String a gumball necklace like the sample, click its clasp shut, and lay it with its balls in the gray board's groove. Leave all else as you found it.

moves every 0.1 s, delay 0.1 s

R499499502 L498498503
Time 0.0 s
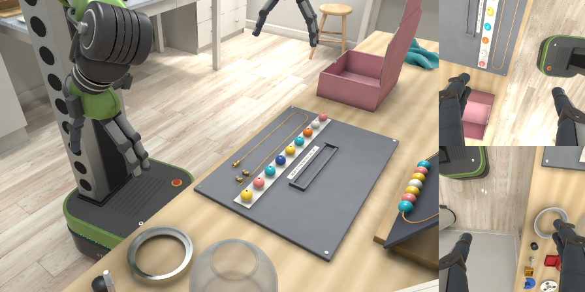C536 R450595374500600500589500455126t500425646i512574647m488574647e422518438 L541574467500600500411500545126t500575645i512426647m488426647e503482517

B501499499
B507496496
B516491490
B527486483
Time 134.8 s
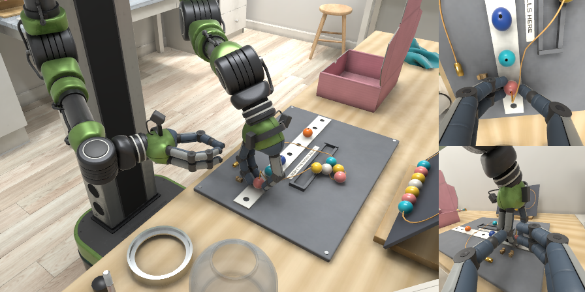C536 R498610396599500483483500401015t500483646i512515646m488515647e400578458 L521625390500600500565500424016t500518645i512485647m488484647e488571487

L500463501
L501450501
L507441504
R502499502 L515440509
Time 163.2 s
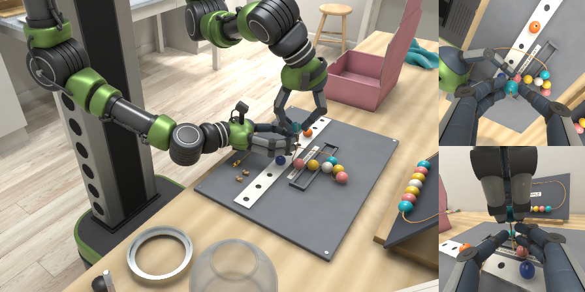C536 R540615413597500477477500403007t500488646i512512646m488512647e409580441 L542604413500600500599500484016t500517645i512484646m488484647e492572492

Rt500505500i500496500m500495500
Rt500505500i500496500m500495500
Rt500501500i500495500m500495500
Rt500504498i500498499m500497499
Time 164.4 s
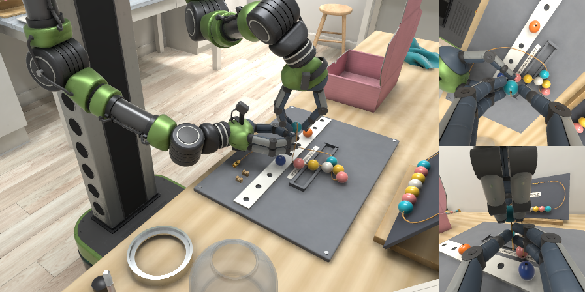C536 R540615412597500477477500403000t500493646i512508647m488507647e410580441 L542604412500600500599500484016t500517645i512484646m488484647e493572492

R501499484 L502486483
R502499481 L506489480
R501499479 L509494477
R502499478 L512500475
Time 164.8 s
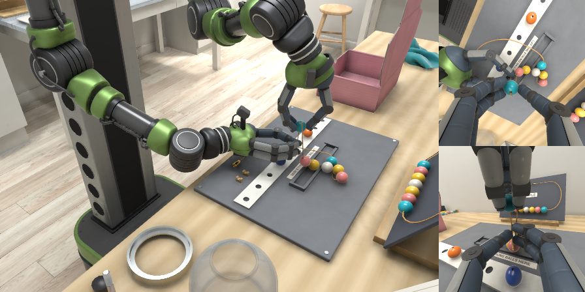C536 R541615407597500477477500403000t500493646i512508647m488507647e412580440 L544600406500600500599500484016t500517645i512484646m488484647e494569487

R502499478 L513505475
R502499479 L513507476
R502498481 L513509478
R501498483 L512509480
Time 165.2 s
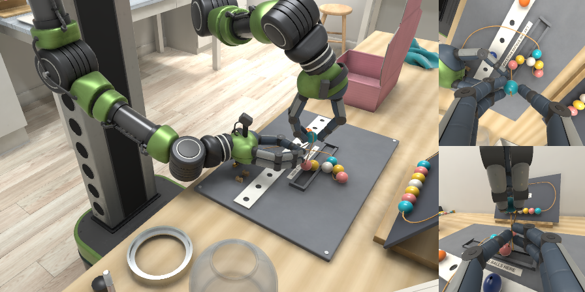C536 R542615399597500477477500403000t500493646i512508647m488507647e415580437 L548602397500600500599500484016t500517645i512484646m488484647e498564479

R500499486 L511508483
R500499491 L508505489
R500499496
hold
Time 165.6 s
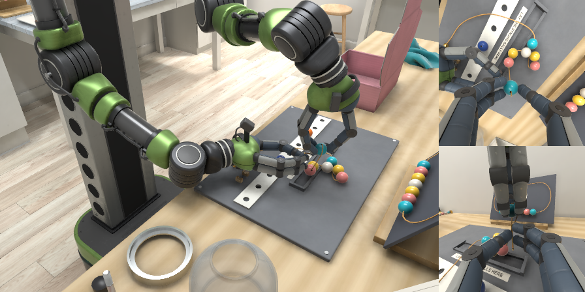C536 R542615394597500477477500403000t500493646i512508647m488507647e418580435 L551604392500600500599500484016t500517645i512484646m488484647e500560474

hold
hold
hold
hold
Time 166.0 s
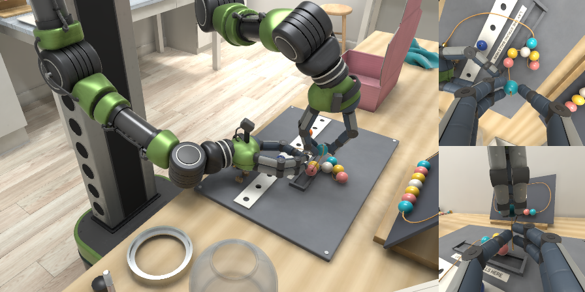C536 R542615394597500477477500403000t500493646i512508647m488507647e418580435 L551605392500600500599500484016t500517645i512484646m488484647e500560474

hold
hold
hold
hold
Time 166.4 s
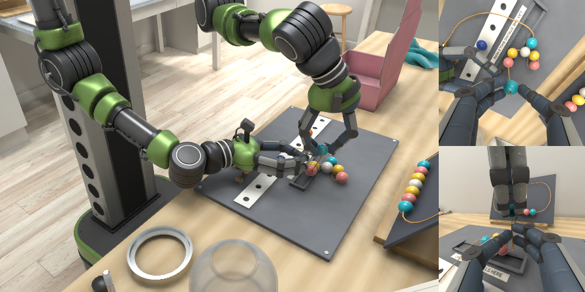C536 R542615394597500477477500403000t500493646i512508647m488507647e418580435 L552605392500600500599500484016t500517645i512484646m488484647e500560474

hold
hold
hold
hold
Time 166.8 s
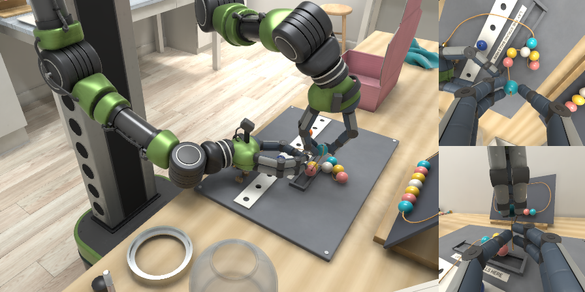C536 R542615394597500477477500403000t500493646i512508647m488507647e418580435 L552605392500600500599500484016t500517645i512484646m488484647e500560474

hold
hold
hold
hold
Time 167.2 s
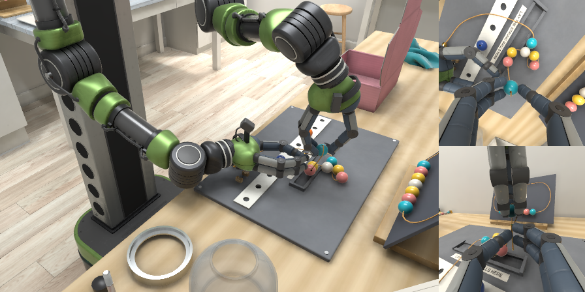C536 R542615394597500477477500403000t500493646i512508647m488507647e418580435 L552605392500600500599500484016t500517645i512484646m488484647e500560474

hold
hold
hold
hold
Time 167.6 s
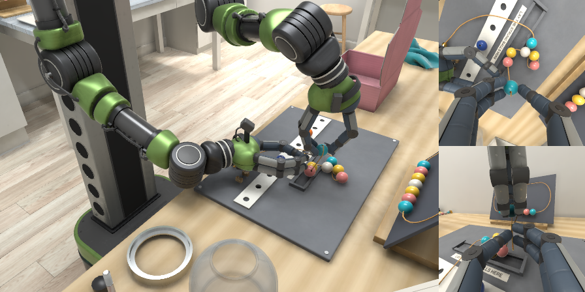C536 R542615394597500477477500403000t500493646i512508647m488507647e418580435 L552605392500600500599500484016t500517645i512484646m488484647e500560474

hold
hold
Lt500498500i500501500m500502500
Lt500501500i500499500m500499500
Lt500502500i500498500m500498500
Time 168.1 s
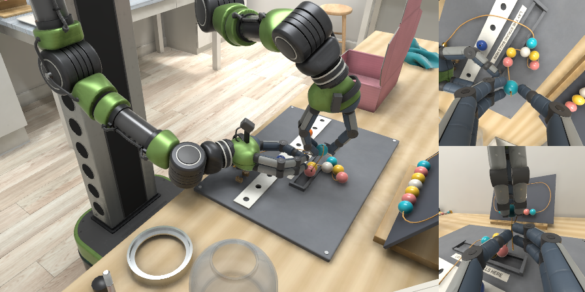C536 R542615394597500477477500403000t500493646i512508647m488507647e418580435 L552605392500600500599500484017t500518646i512484646m488484647e500560474

Lt500503500i500497500m500497500
Lt500504500i500496500m500496500
Lt500508500i500493500m500492500
Li500494500
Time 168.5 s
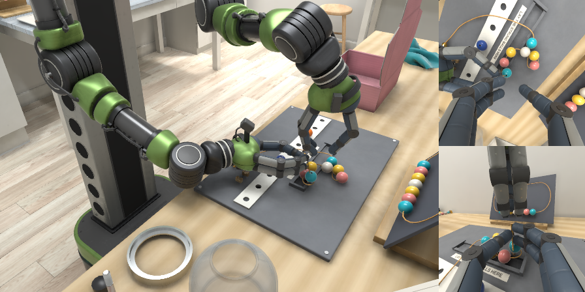C536 R542615394597500477477500403000t500493646i512508647m488507647e418580435 L552605392500600500599500484023t500521646i512481646m488481647e500560474

Li500495500
hold
hold
hold
hold
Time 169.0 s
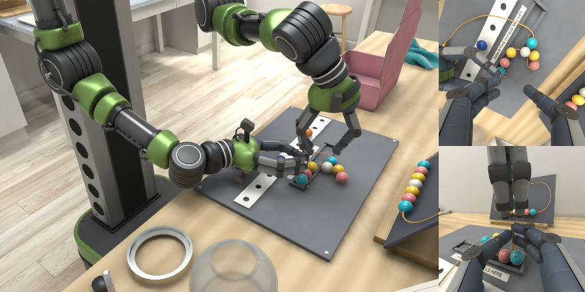C536 R542615394597500477477500403000t500493646i512508647m488507647e418580435 L552605392500600500599500484036t500527646i512474646m488474647e500560474

L504492506500503500500
L511480514500509500500
R498494498500498499500 L512471528500515500500
R495486493500495499500 L506469542500519500500
R492477486500492499500 L493476552500521500500
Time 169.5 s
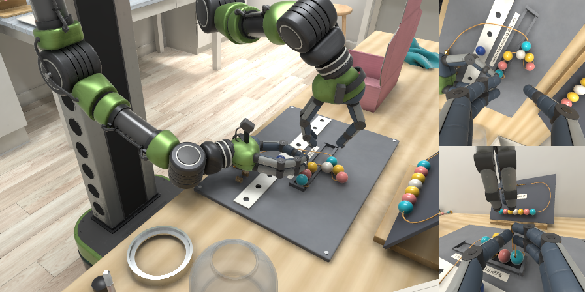C536 R542614394597500478478500403000t500493646i512508647m488507647e418580435 L554600395500600500597500476036t500527646i512474646m488474647e501561476

R491471480500490500500 L482485558500522500500
R492469475500489500500 L475492557500521500500
R496470471500488500500 L474495554501519500500
R499473470499489500500 L479496540501515500500
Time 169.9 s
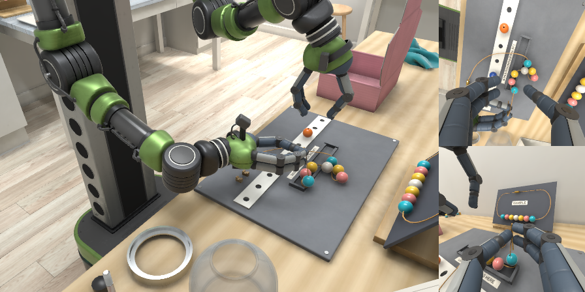C536 R539606389599500488488500401000t500493646i512508647m488507647e420580432 L551594413500600499589499453036t500527646i512474646m488474647e497571492

R502476471499490500500 L488498524
R502482478500492500500 L495499509500504501500
hold
hold
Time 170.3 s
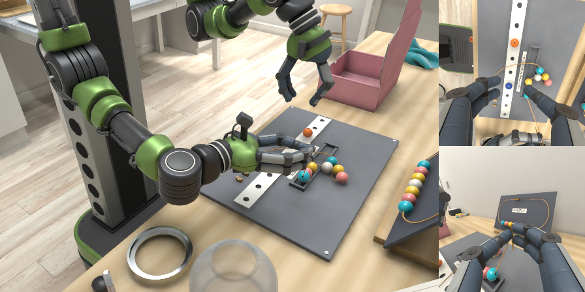C536 R539598379600499500500500400000t500493646i512508647m488507647e426578423 L546593423501600500582499442036t500527646i512474646m488474647e493575501

L499499501
hold
hold
hold
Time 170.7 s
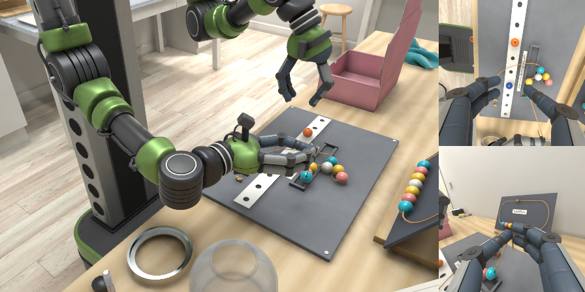C536 R539597378600500502502500400000t500493646i512508647m488507647e427577422 L545593423500600500581500442036t500527646i512474646m488474647e493575501

hold
hold
R500499501
hold
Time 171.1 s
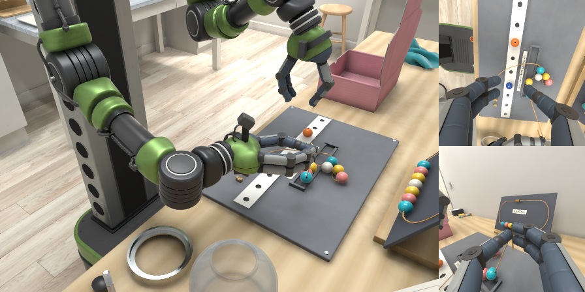C536 R539598378600500502502500400000t500493646i512508647m488507647e427577422 L545593423500600500582500442036t500527646i512474646m488474647e493575501

hold
hold
hold
hold
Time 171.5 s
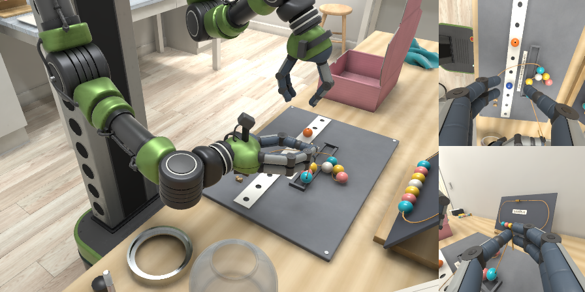C536 R539597378600500502502500400000t500493646i512508647m488507647e427577422 L545593423500600500582500442036t500527646i512474646m488474647e493575501

hold
Li500499500
Lt500508502i500492502m500492502
Lt500524504i500477504m500476504
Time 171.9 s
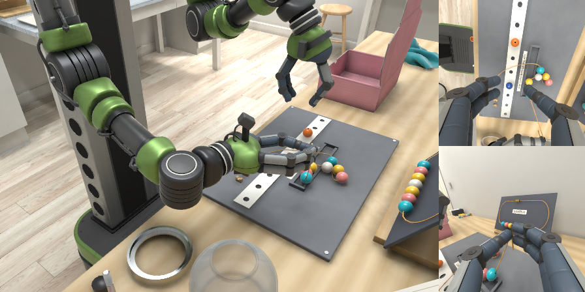C536 R539597378600500502502500400000t500493646i512508647m488507647e427577422 L545593423500600500582500442036t500527646i512474646m488474647e493575501

Lt500539502i500461502m500461502
Lt500538498i500461498m500461497
Lt500526496i500473496
Lm500487496
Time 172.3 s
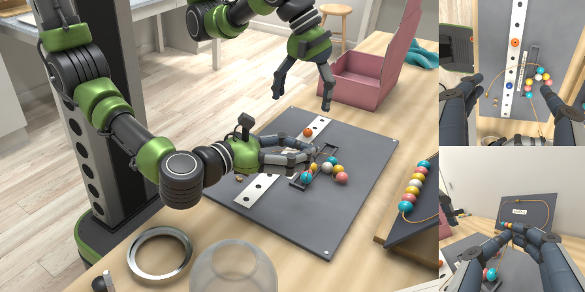C536 R539597378600500502502500400000t500493646i512508647m488507647e427577422 L545593423500600500582500442106t500563649i512439650m488439650e493575501

hold
hold
L495501500500501500500t500496500i500504500m500505500
L491503499500502500500t500488500i500512500m500512500
